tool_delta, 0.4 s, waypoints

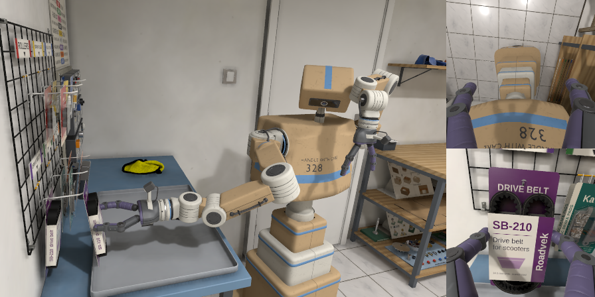R -288 406 699, -94 0 -35, -35 -2 94, 81, tips 0 -50 146, 0 48 147. L 485 329 979, 0 100 0, -88 0 -47, 126, tips 0 75 146, 0 -74 147. Base. Camera 566, 2 28 96, 100 -7 0

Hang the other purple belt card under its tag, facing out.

R495500530500507500486t500528496i500461492 L500500500500500500500 B500500500
